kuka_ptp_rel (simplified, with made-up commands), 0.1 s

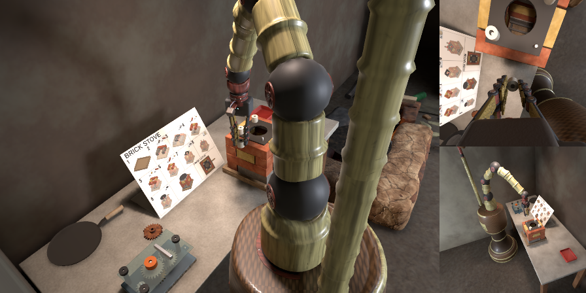R joints 67 8 34 98 1 40 32, 233 -468 260, 1 1 -100, -99 17 0, 25. Torso joints 256. Base. Camera 60 490 949, 21 -78 -59, -98 -20 -9

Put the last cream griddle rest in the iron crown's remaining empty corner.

PTP_REL {A1 2.07, A2 0.88, A3 -0.53, A4 -1.32, A5 -0.01, A6 0.96, A7 -2.07}
GRIP(17.3)
